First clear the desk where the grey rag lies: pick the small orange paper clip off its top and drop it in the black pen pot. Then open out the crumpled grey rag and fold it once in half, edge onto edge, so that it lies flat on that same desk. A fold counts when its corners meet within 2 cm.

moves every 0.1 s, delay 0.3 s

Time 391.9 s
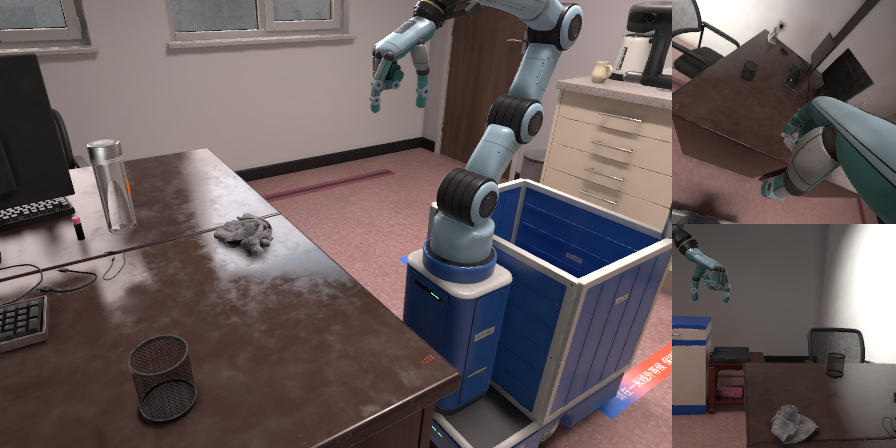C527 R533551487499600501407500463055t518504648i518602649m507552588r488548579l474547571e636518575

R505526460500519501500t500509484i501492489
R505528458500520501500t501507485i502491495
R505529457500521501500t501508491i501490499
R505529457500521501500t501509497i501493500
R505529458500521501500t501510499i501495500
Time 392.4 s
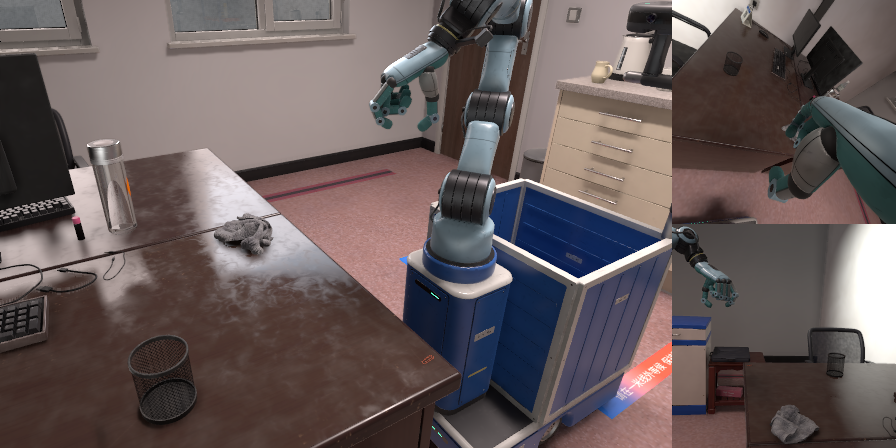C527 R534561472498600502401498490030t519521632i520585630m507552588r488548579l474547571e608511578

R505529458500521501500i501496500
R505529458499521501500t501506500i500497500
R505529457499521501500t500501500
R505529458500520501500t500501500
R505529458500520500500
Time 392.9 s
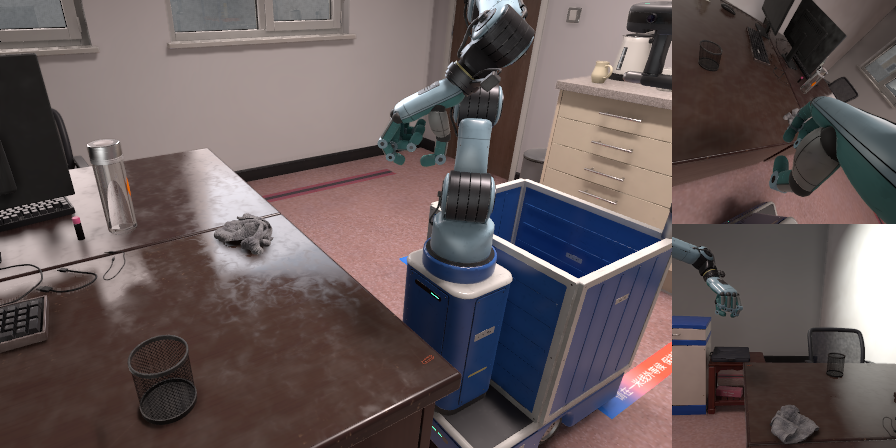C527 R536574453496600502403496522013t521534628i521576630m507552588r488548579l474547571e593502554

R505529458500520500500t500502498i501496498m500500499r500500499
R505529458500521501500t500501500i500499500m500500501
R505529458500521501500t500502499i500498499m500500501
R505529459500521501500t500501501i499501501
R504528461500520501500i500501500
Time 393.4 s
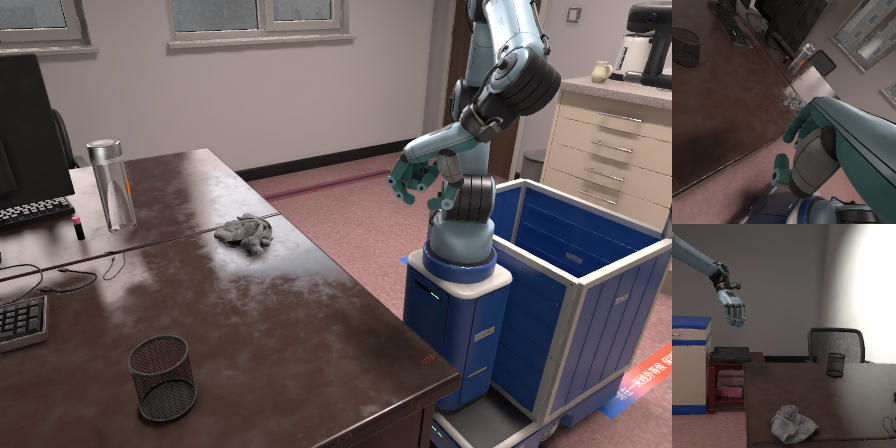C527 R539587434496600503414495551009t520536627i521574629m507552588r488548578l474547571e586500523

R504527464500520501500r500500501
R503526467500520500500
R504529467500516500500
R504534466500511500500
R504539468
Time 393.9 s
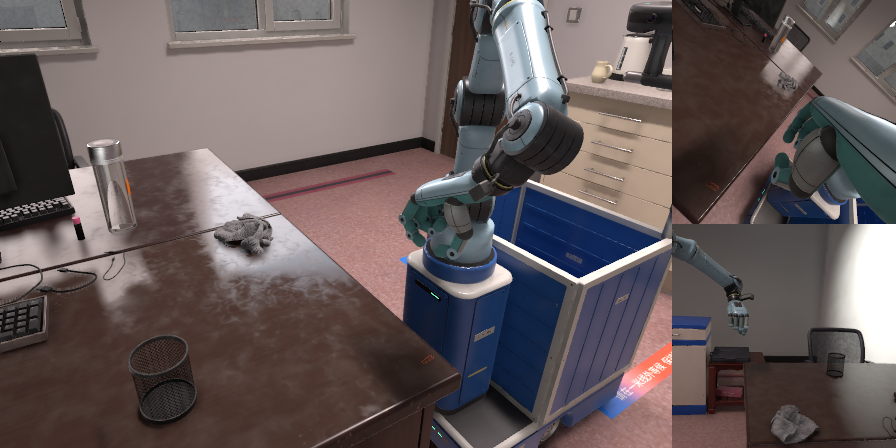C527 R541599417495600505435493575009t521537628i521575629m507552589r488548579l474547571e582505494

R503541472
R502534479
R502526486499500500500
R501514493
hold
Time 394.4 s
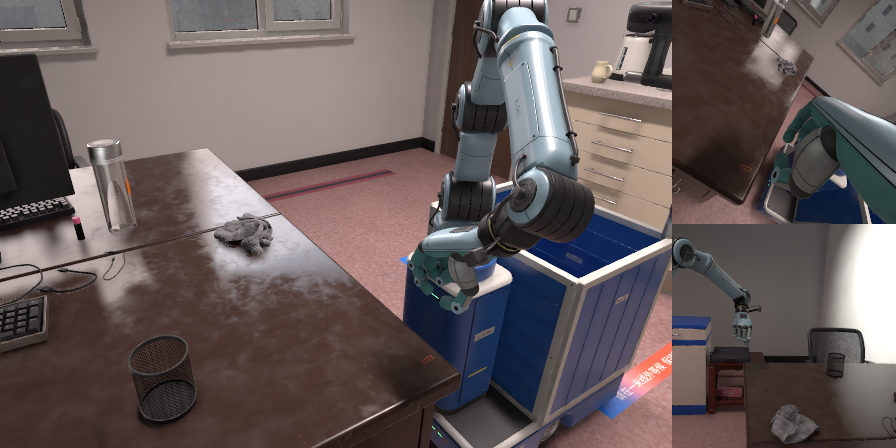C527 R542615404496600507443492581009t521537628i521576629m507552589r488548579l474547571e580514475

hold
R500500500
hold
R500501500
R499509499
R497518497
R495529496
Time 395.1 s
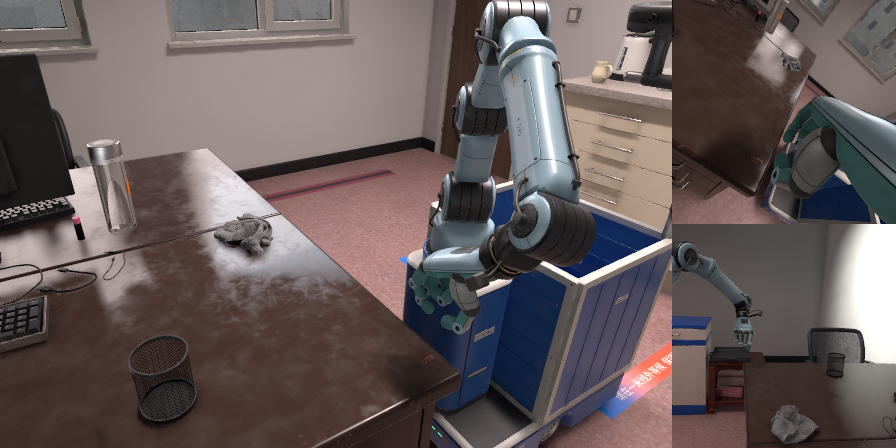C527 R542619402496600506443493582009t521537628i521576629m507552589r488548579l474547571e579515473

R494535495
R494535495
R495531496
R497523498
R498516499
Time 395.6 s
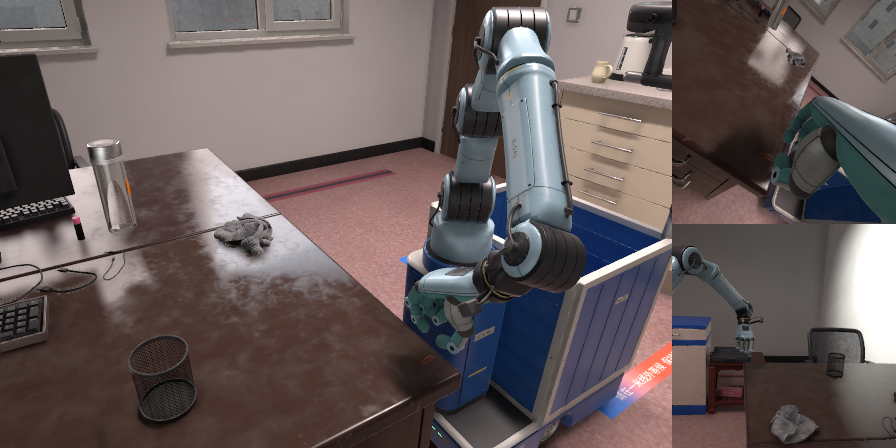C527 R540630401496600506443493582009t521537628i521576629m507552589r488548579l474547571e578520467

R499512500
R500511500
hold
hold
hold
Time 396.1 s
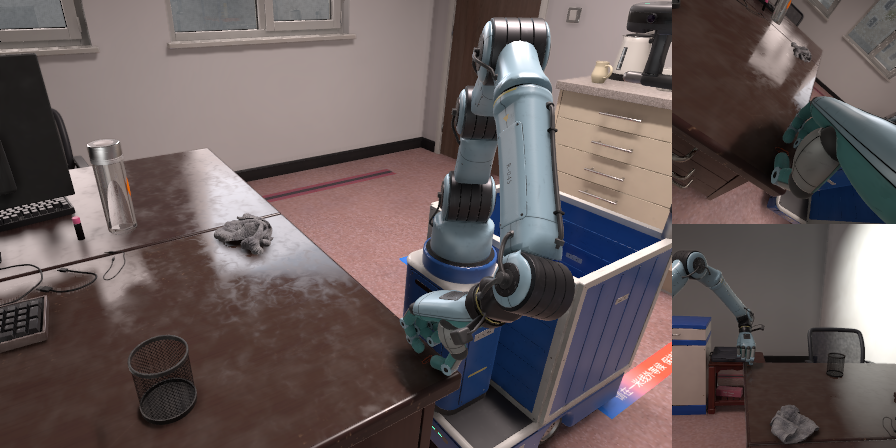C527 R539638400496600506443493582009t521537628i521576629m507552589r488548579l474547571e577523463

R500503501t500499500
R500504500t500501500i500499500
Rt500504500i500495500
hold
Ri500495500
R500503501t500501501i500495500
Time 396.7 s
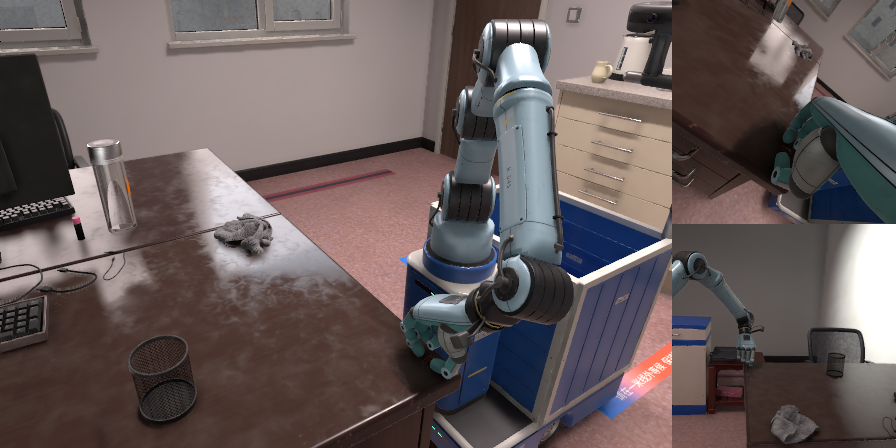C527 R540639400496600505442493582007t520538627i521574629m507552589r488548579l474547571e577523463

hold
Rt500502501i500496500
Rt500503501i500496500
Ri500496501
Rt500503501i500496501
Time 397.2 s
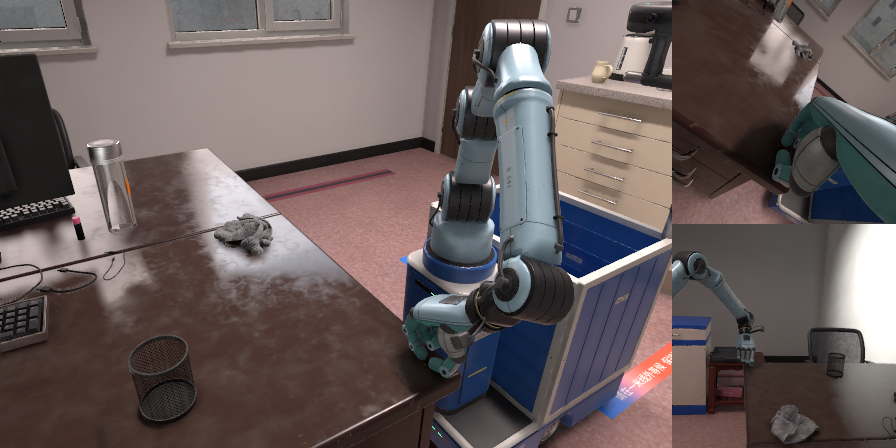C527 R540639400496600505443493582000t520541627i522568629m507551589r488548579l474547571e577523463

Rt500499500i500499500r500500499
R500504501t501502498i501498498m500500497r500501497l501500498
Rt501503498m500500496r500500496l501500497
Ri500497499m500500496r500500496
Rm500500496r500500497l501500497
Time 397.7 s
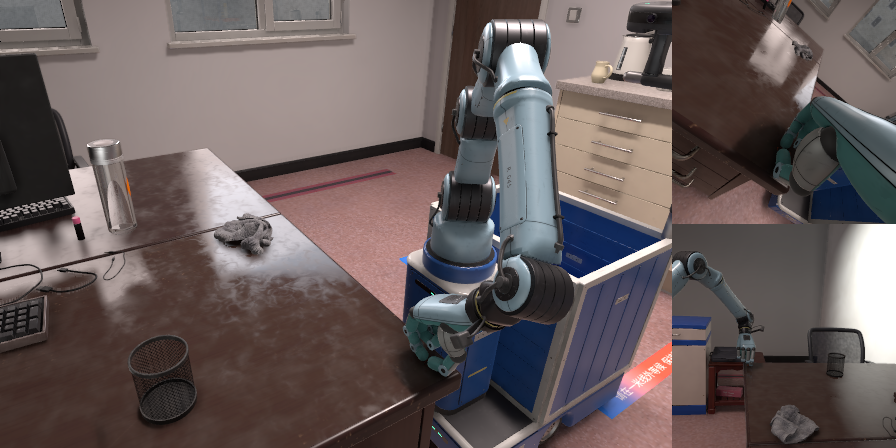C527 R540639400496600505443493582000t520543627i522565629m507552588r488548578l475547570e577523463

Rm500500496r500500497l501501497
Rm500500496r500500497
Rm500500496r500501497l500500497
R500502501
R500500501m500501497r500501498l500501498
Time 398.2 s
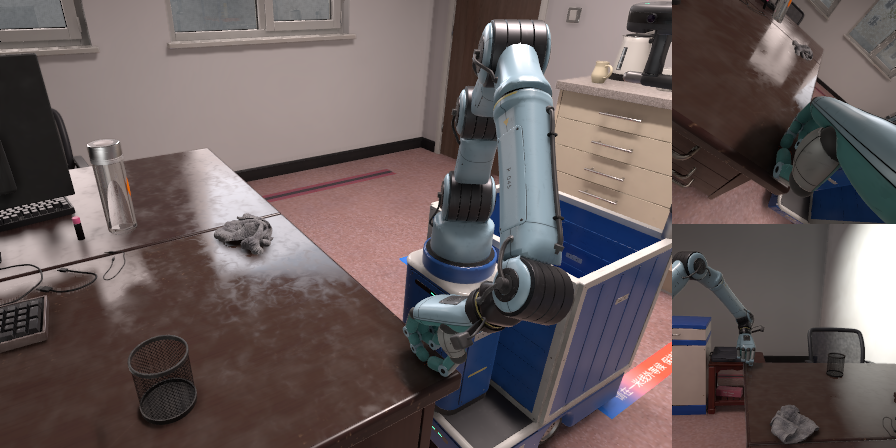C527 R540640400496600505443493582000t521543626i523564628m508552581r488548572l475548565e577523463

R500497501
R500493501t500503500r499501498
R500489500t500502500i500499500r499502499
R500487500t500502500
R499486500t500499502i500501502m500499512r500498510l500498509
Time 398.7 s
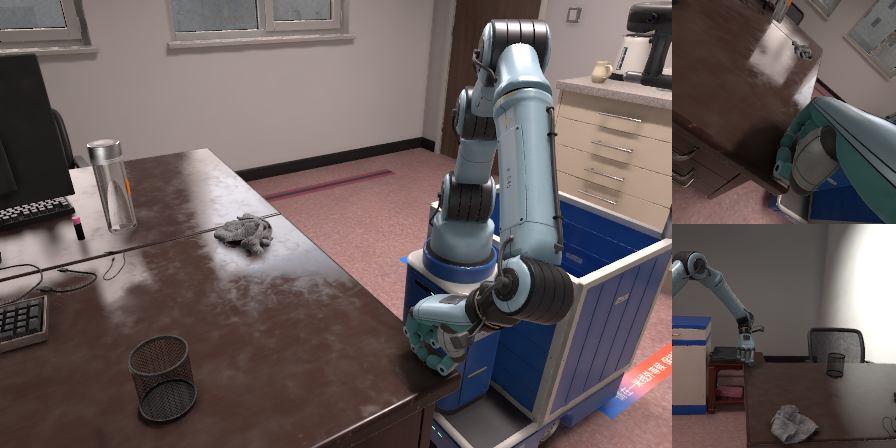C527 R540639400496600506443493582000t521546626i523562628m508553577r488549569l475549562e577523463

R496482499t500503502i500499502
R492476498i500499501
R486465497t500502500i500499500
R484462497t500502498i500496498m500500499r500500499l501500499
R489473498t500502498m500500497r500500497l501500497
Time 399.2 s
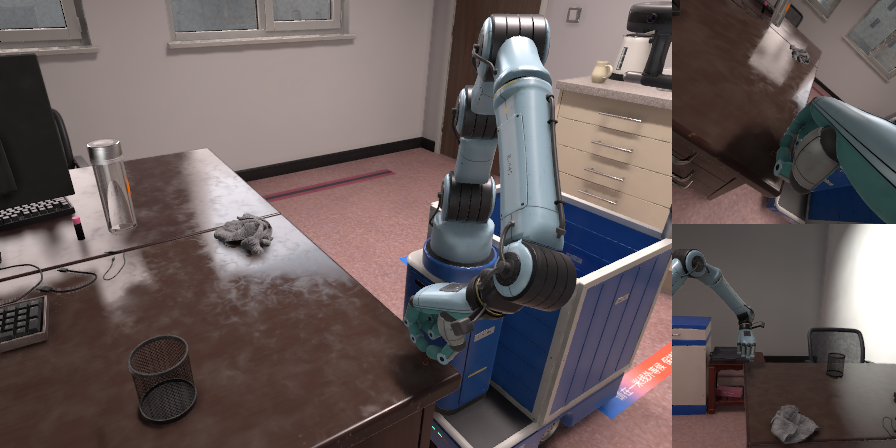C527 R538632400496600506443493582000t521547629i523563631m508551588r488548578l474547571e577520466

R495488499m500500496r500500496
Rm500500496r500500497l500500497
Rm500500497r500501497l500501497
R501502500i500498499
R504510501500498500500t500499499i500503499m500500501r500500501l501500500
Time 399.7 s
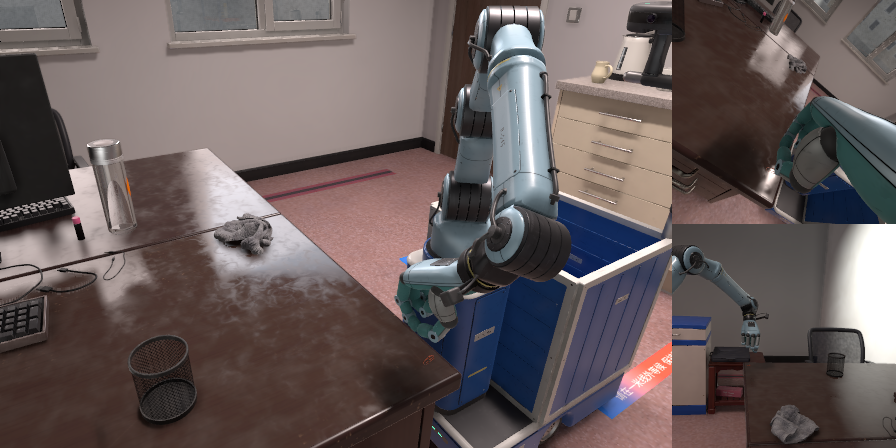C527 R534622399496600506443493582000t521547628i523561630m508552584r488548575l475547568e576518468

R508519503500496500500t500492500i499510500m500500503r500500502l500500502
R512528504500494500500t500489501i498513500m499501504r500500502
R513531504500493500500t500491500i499511500m499500503r500500502l500500502
R511528503t500495500m500500503r500500502l500500502
R507522502500496500500i500502500r500500503
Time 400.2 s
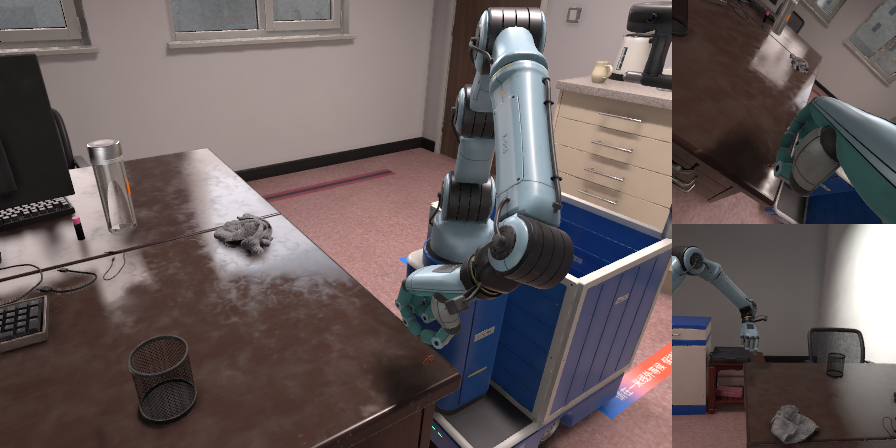C527 R537627400496600506439493579003t521540628i522571630m508552585r488548575l474548568e577519468

R503515501m500500501l500500501
R501513500l501499501
R500512500
R500511500l501499501
R500507500
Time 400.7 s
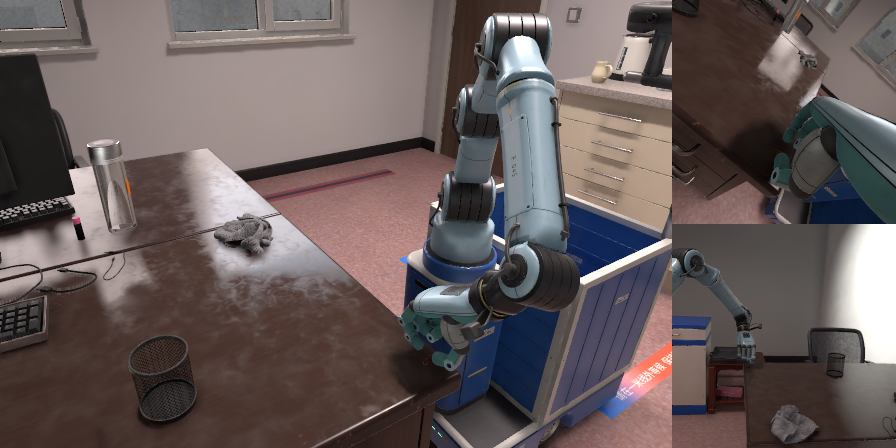C527 R540637400495600506435493576011t521536628i521576630m507552588r488548578l474547570e578521466

hold
Rt500500501
R500502501
hold
Rt500501501i500498500
R500503501t500504501i500495500
hold
Ri500495500
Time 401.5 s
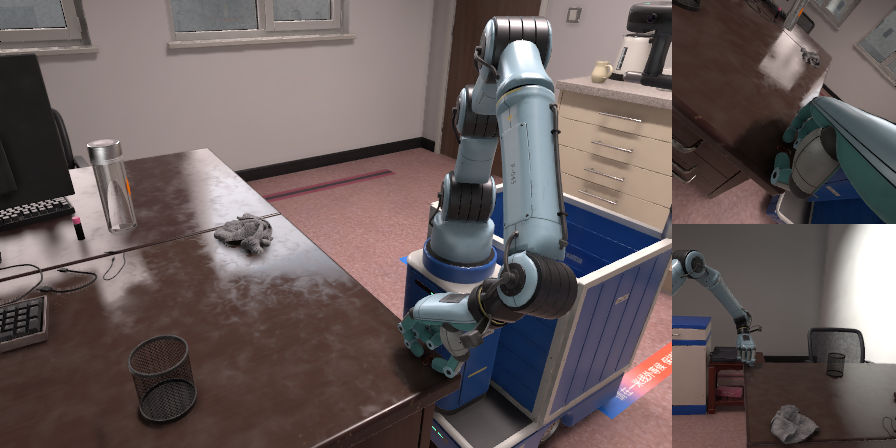C527 R540639400495600505435493576010t520536627i521576630m507552588r488548579l475546571e578522465

Ri500495500
Rt500501501i500495500
Rt500502501i500495500
Rt500503501i500495500
Rt500503501i500495500
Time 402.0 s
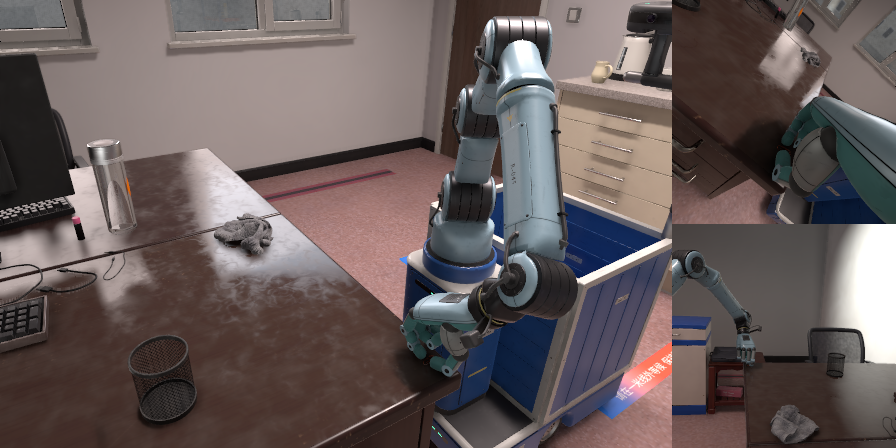C527 R540639400495600505435493576002t520540627i522568629m507552588r488548579l475546571e578522465

Rt500503501i500496501
R500504501t501500500i500499500
Rt501502498i501498498m500500498r500500497l500501498
Rt501503498i501497498m500500496r500500496l501500497
Rl501500497
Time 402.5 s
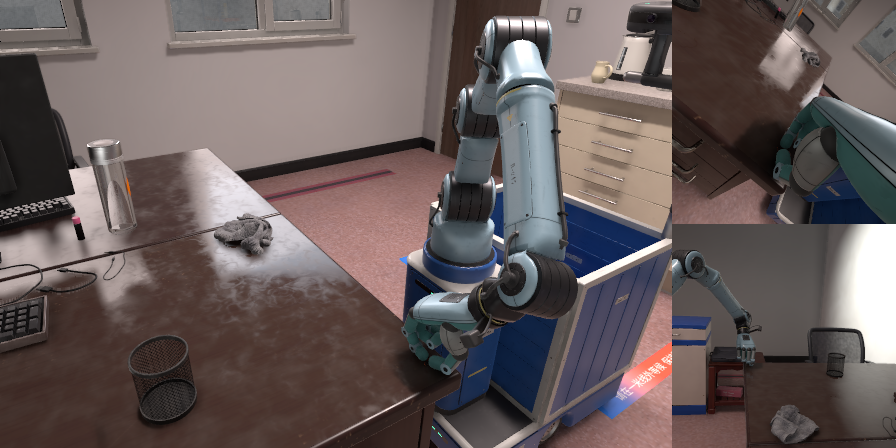C527 R540639400495600505435493576000t520542628i522564630m507552588r488548579l475546571e578522465

Rm500500496r500500497l501500497
Rm500500496r500500497l500500497
hold
Ri500498500m500500496r500501497l500501497
hold
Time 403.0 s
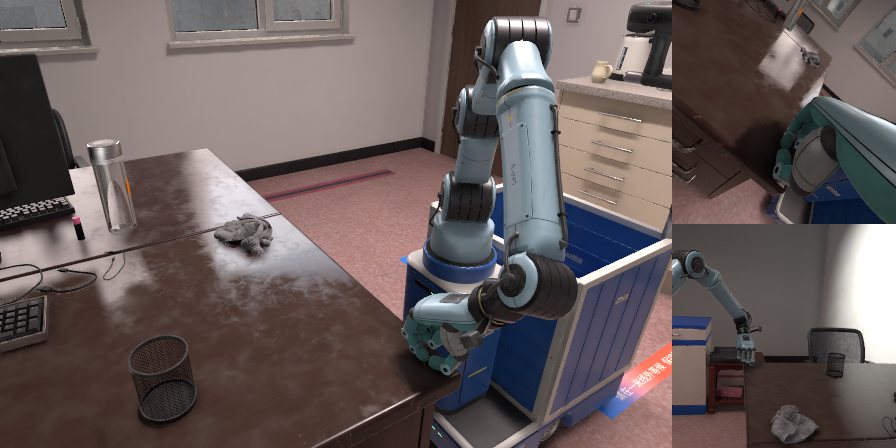C527 R540640400495600505435493576000t521543626i523563628m508552582r489548573l475547566e578522465

hold
R500500501m500501498r499501498l500501499
R500498501
R500495501
R500492500t500503500i500498500r500501499l500501499
R500489500
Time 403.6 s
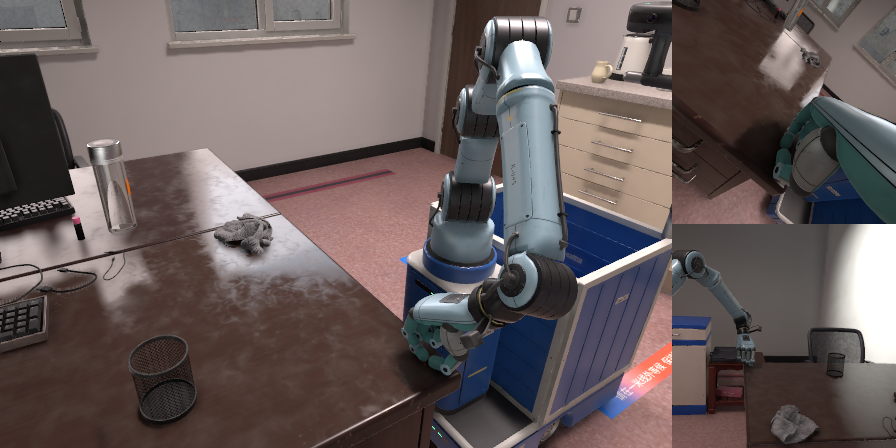C527 R540639400495600505435493576000t521543627i523562628m508552577r488549569l475548563e578522465

R500488500t500502500r500501499
R500488500t500502499i500498499
R500489500i500497499
R500493500
Rt500501500i500499500
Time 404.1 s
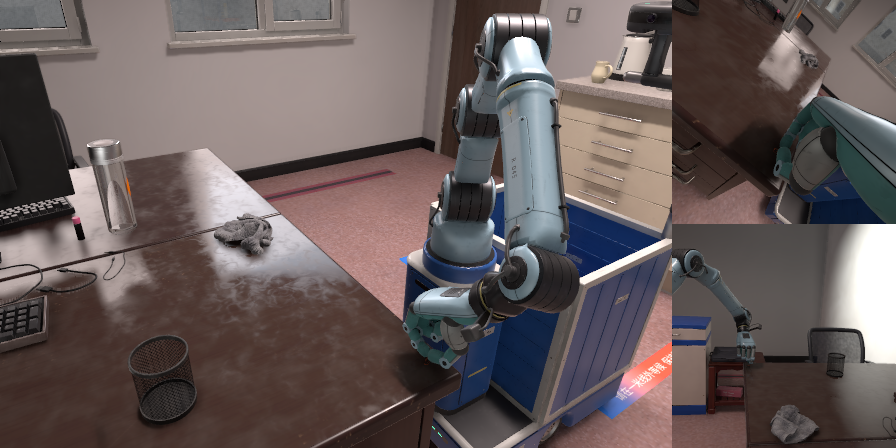C527 R540636400495600505435493576000t521546627i523561629m508553576r488550568l474550562e578520467

Rm500500502r500500502l501499502
Rr500499502
R500503501498499499500t500499500i500502500m500499503r500499502
R500506501497499497500t500495501i499509501m500499506r500500504l500500503
R500508502496498496500t500492501i499512500r500499505l501498506
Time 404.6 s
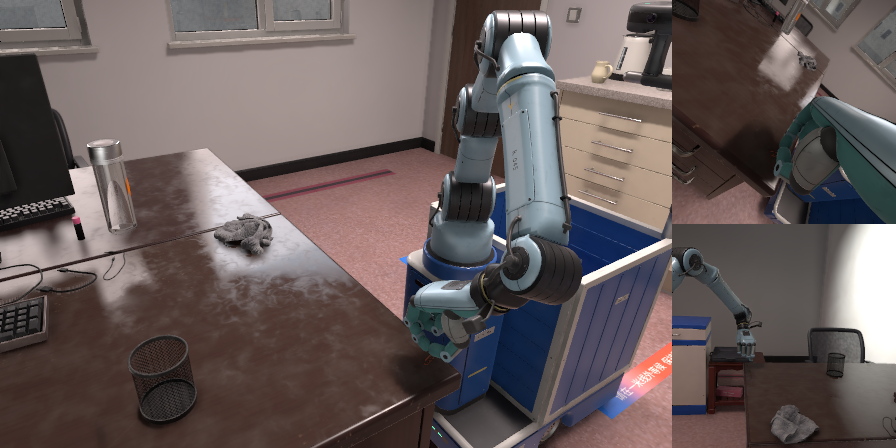C527 R540633400495600505435493576000t521546627i523561629m508553577r488550569l474549563e578520467

R500509501496498496500t500493501i499510500
R500509501i499505500m500500503r500500502
R500509500m500500505r500500502l500500502
R501509500m500500503r500500502
R501509500m500501502r500500502
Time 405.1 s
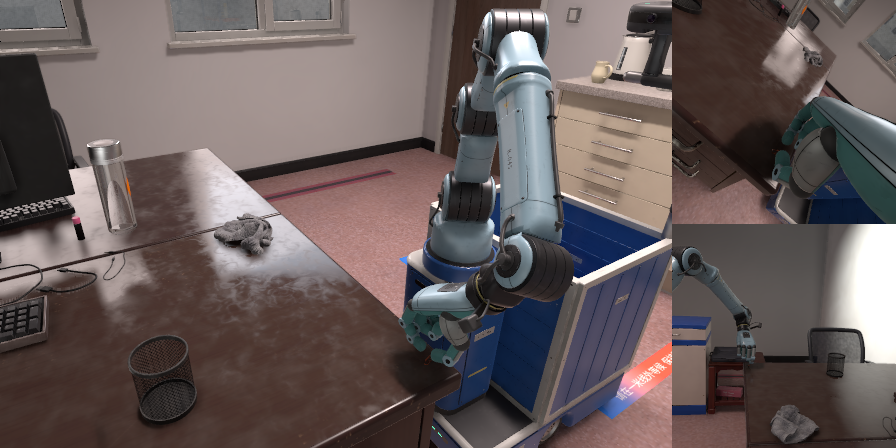C527 R540636400500600501433499574007t521538628i522573629m508551584r488548575l475547569e578519469

Rr500499502
hold
hold
Rt500503500i500497501
Rt500504500i500496501
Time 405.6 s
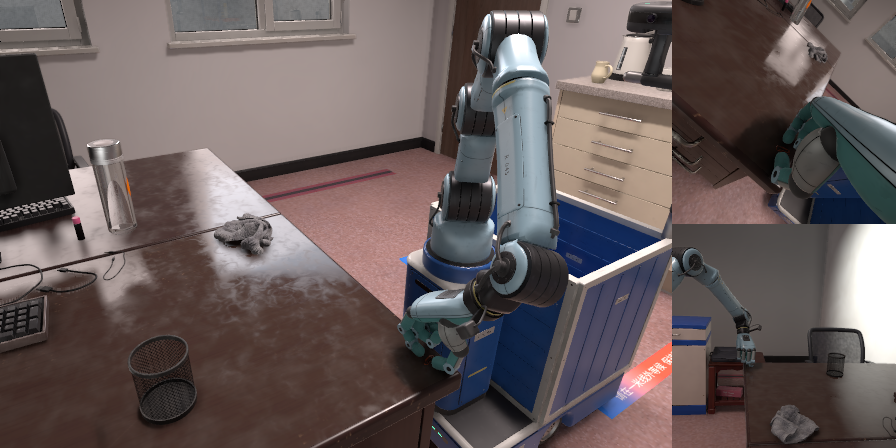C527 R540639400500600500433500574008t521537628i521574629m508552588r488548579l475547571e578520468

Rt500504500i500496501
Rt500503500i501496501
R500502500i501496501
Rt500503500i500496501
Rt500503500i500496501
Rt500504500i500496500
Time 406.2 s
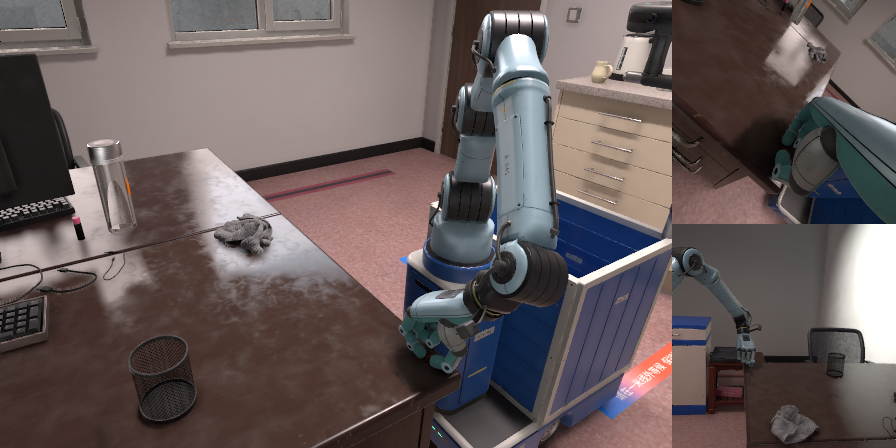C527 R540639400500600500433500574001t521542628i522569629m508552588r488548579l475547571e578520468

Rt500500499i500500501
Rt500502498i500498499m500500499r500500498l500500499
Rt501503497i501497498m500500496r500500496l501500497
hold
Rm500500496r500500496l501501497
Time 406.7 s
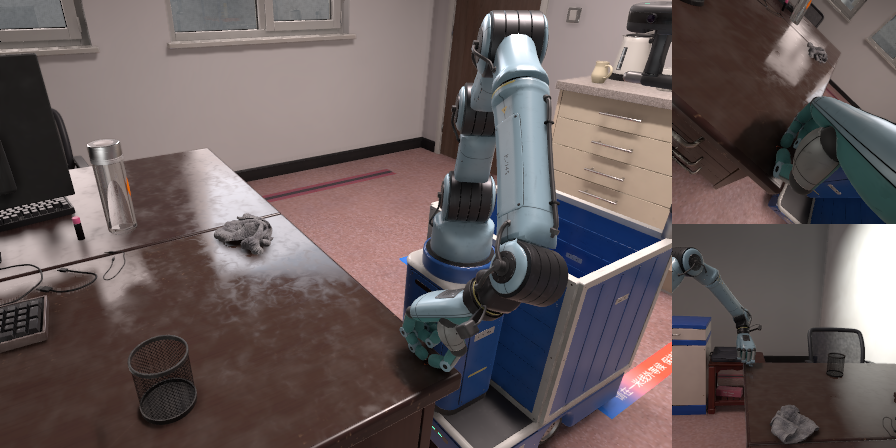C527 R540639400500600500433500574000t521544628i522565629m508552588r488548579l475547571e578520468

Rt500503499m500500496r500500497l500500497
Rm500500496r500500497l500500497
Rm500500496r500501497l500501497
Rt500502500m500500496r500501497
Ri499499501m500501497l500501498
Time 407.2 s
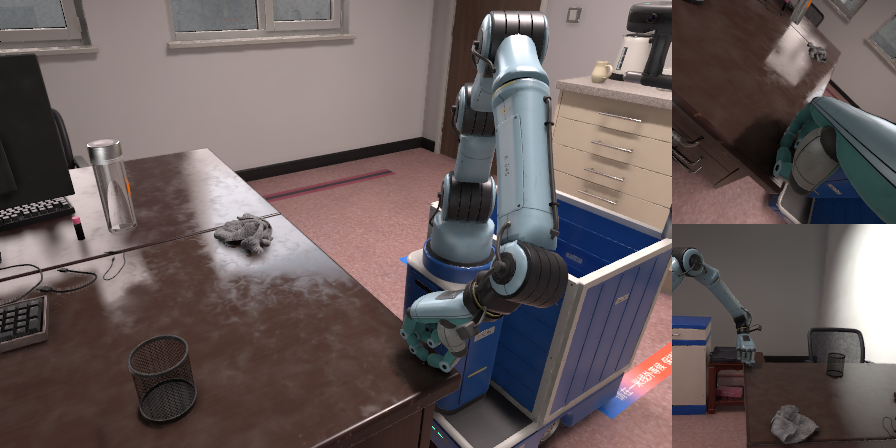C527 R540640400500600500433500574000t521546626i523562627m508552582r489547573l475547566e578520468

R500500501r499501498l500501498
R500498501i500499501
R500496501t500502499r499502499
R500493500t500503499i500499500
R500490500
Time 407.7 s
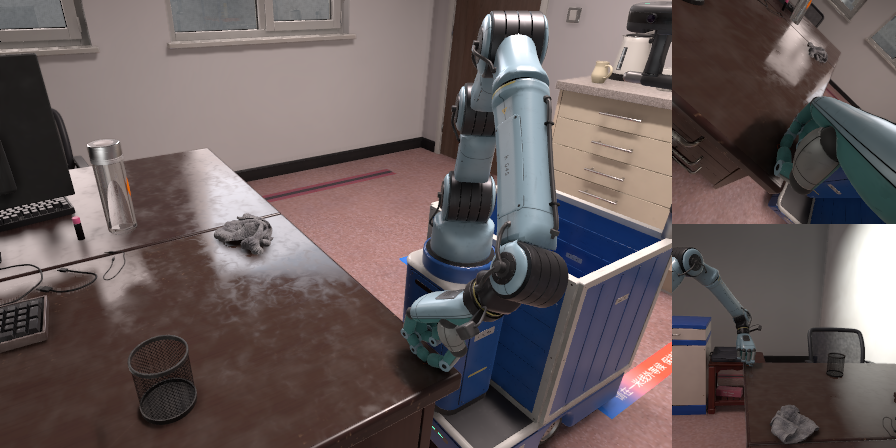C527 R540639400500600500433500574000t521546627i523562628m508553577r488549569l474549562e578520468

R500488500
R500490500i500498499
hold
R500497500
R500499500
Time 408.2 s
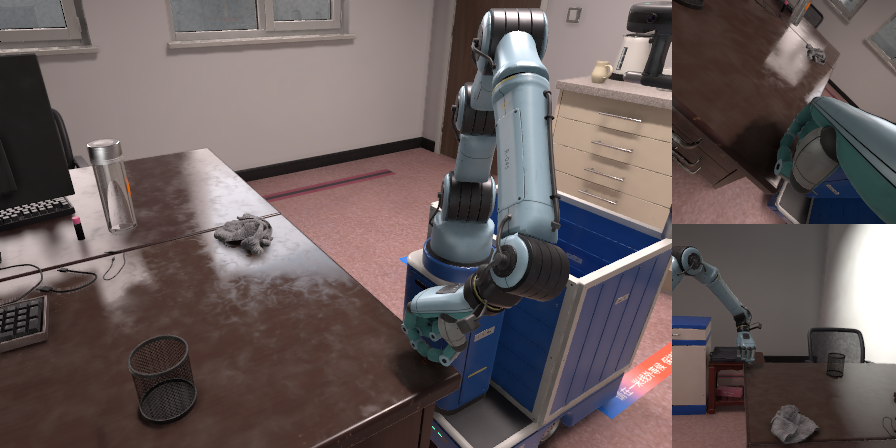C527 R540636401500600500433500574000t521547627i523562628m508553577r488550568l474549562e578518470

Rt500501500i500499500m500500501r500500501l501500501
Rm500499502r500500502l501499502
R499502501499500500500t501500500i500501500m500500502
R498506502499499499500t500496500i499505500m500499506r500500502l501499504
R498509502498498499500t500492501i499510501m499500505r500501504l500499504
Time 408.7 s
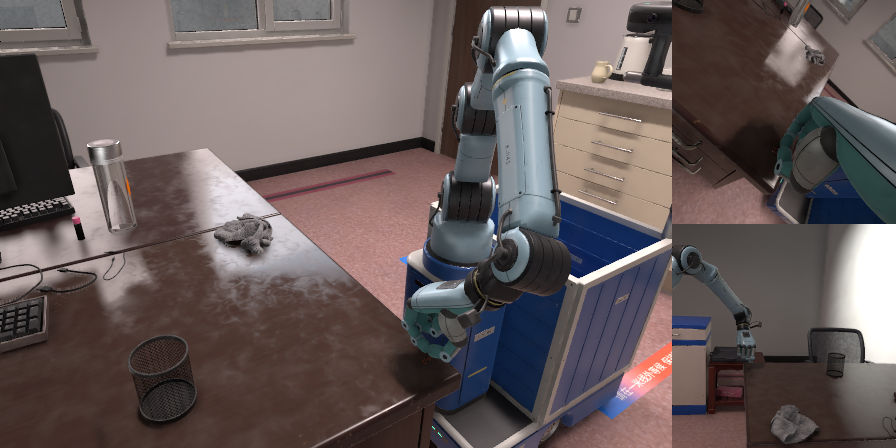C527 R540635401500600500433500574000t520547627i523562629m508553577r488550569l474549562e578518470

R499510502t500491501i499510501r500498507
R500510501m500500503r500497505l500500502
R500510501m500500503r500498504l500500502
R500508500
R500505500m500500503l500500502
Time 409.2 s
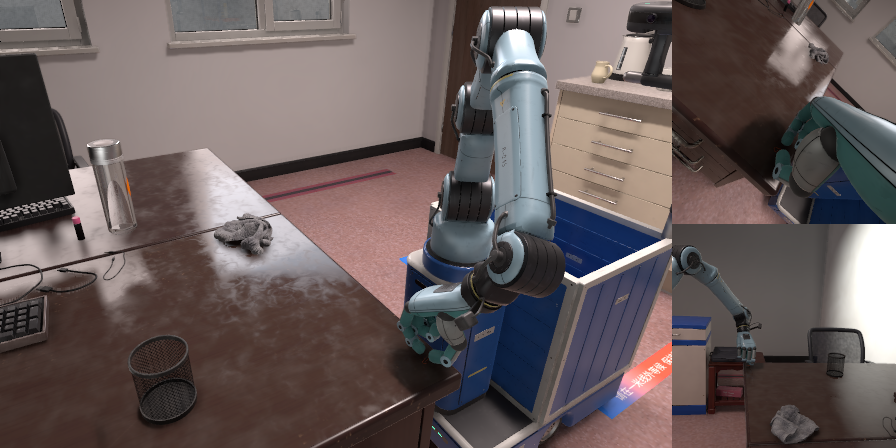C527 R540638401501600498432502573006t521539628i522573630m507552583r488549576l474547567e578519471

Ri499501501l501500501
hold
Ri499501502l501499501
hold
Rt500503500i500498501
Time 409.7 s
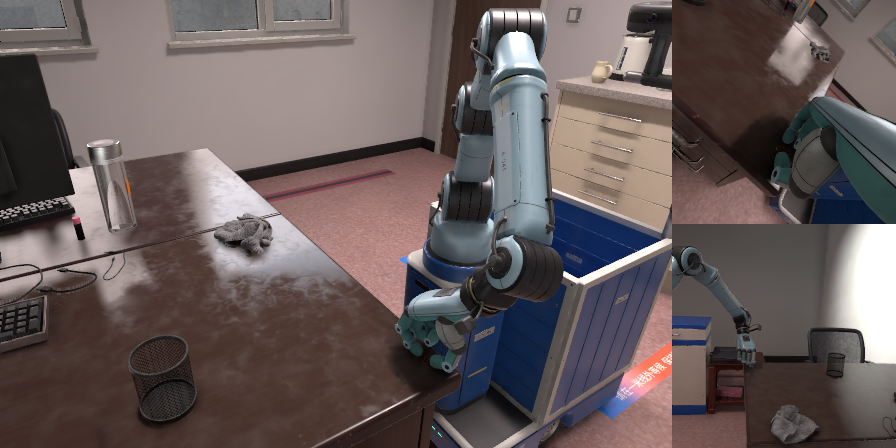C527 R539639401500600498432502573008t520537628i521574628m508552588r488547579l475547571e578519470

Rt500505500i500496501
hold
Rt500503500
Rt500502500i500497501
Rt500502500i500497501
Rt500503500i500497501
Rt500503500i500497501
Rt500503500i500497501
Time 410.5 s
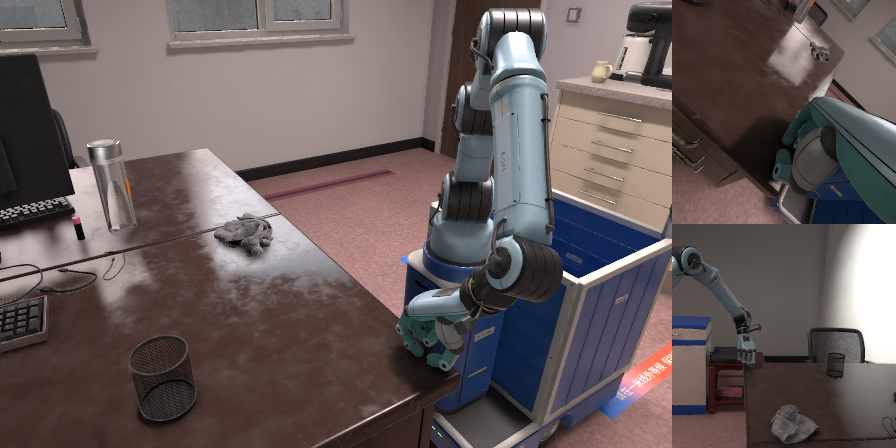C527 R539639401500600498432502573000t521543628i522570629m508552588r488547579l475546571e578519470

Rt500503500i500497501
Rt500499500i500497501
Ri500496501
hold
Ri500496501
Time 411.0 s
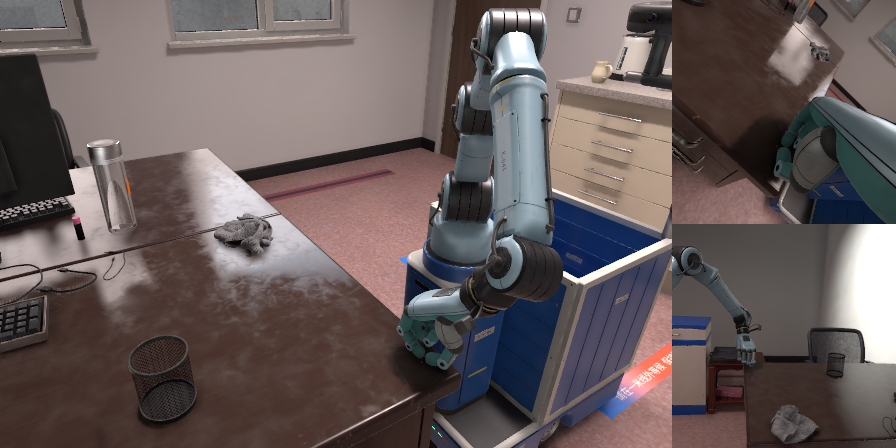C527 R539639401500600498432502573000t520546628i522567629m508552588r488547579l475546571e578519470

hold
Ri500499501
Rt501503499i500499500m500500499r500501499l500500499
Rt501505498i500498499m500500496r500500496l500500497
Rl501500497
Rm500500496r500500496l501501497
Rm500500496r500500496l501501497
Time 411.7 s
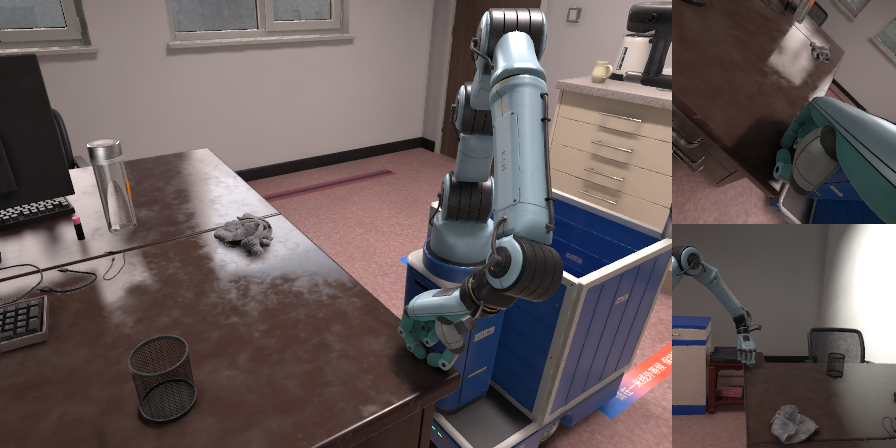C527 R539639401501600498432502573000t520544628i522565629m508552586r488548577l475547569e578519470

hold
Rm500500496r500501497l500501497
hold
R500502500m500501497r500501497l500501498
R500499500
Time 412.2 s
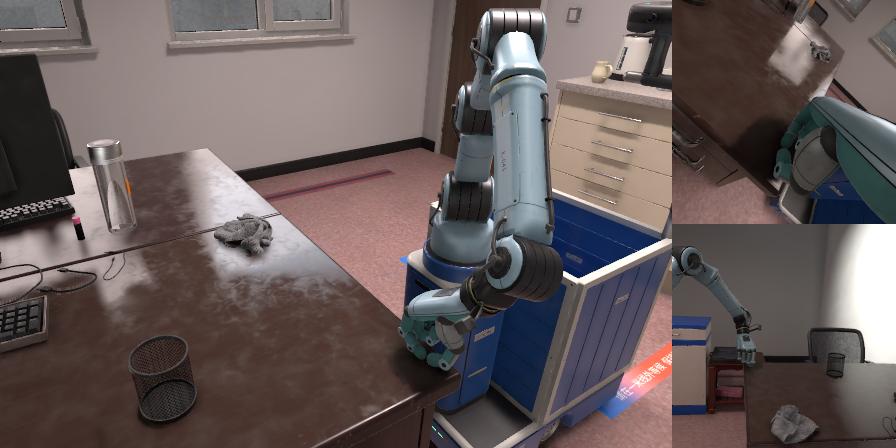C527 R539639401501600498432502573000t520544628i522565628m508552580r488548572l475548565e578519470

R500494501
R500491501r499502499l500500499
R500488500t500502500i500498500
R500488500
R500490500t500502499
